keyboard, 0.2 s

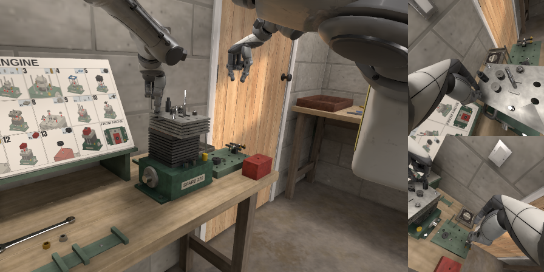R 119 69 929, -1 100 0, -73 -1 69, 12, tips 15 31 134, 17 70 135, 7 47 80, -11 43 71. L -133 167 809, 0 100 -1, 10 -1 -99, 0, tips 18 -44 133, 17 -63 135, 7 -48 72, -11 -44 64. Base. Camera 422, 2 29 96, 100 -6 0

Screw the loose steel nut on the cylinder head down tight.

R> d1 L> a1 e14 index 0 1 0 middle 0 0 -1 ring 0 0 -1
